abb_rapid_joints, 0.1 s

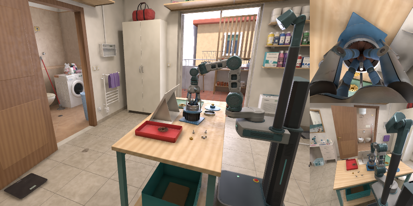R joints -25 32 -1 113 0 67 20, 520 34 155, 0 0 -100, 89 -45 0, 20, tips 0 -20 158, 20 0 158, 0 19 158, -19 0 158. Torso joints 580. Base. Camera 291 1435 585, 36 -88 -29, -93 -38 -1
MoveAbsJ [-25.0,31.5,-0.6,113.4,0.1,67.0,20.0], vmax, fine, tool0;
g_MoveTo 19.7;
Set_thumb [0.0,-19.8,157.8];
Set_index [19.9,0.0,157.9];
Set_middle [0.0,18.9,158.1];
Set_ring [-18.9,0.0,158.0];
Set_torso [580.2];
Set_base [0.0,0.0,0.0];

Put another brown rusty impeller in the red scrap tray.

MoveAbsJ [-25.0,31.6,-0.3,113.6,-0.1,66.6,20.0], vmax, fine, tool0;
g_MoveTo 3.3;
Set_thumb [0.0,-11.2,153.3];
Set_index [6.9,0.0,150.9];
Set_middle [0.0,6.0,151.0];
Set_ring [-6.5,0.0,150.9];
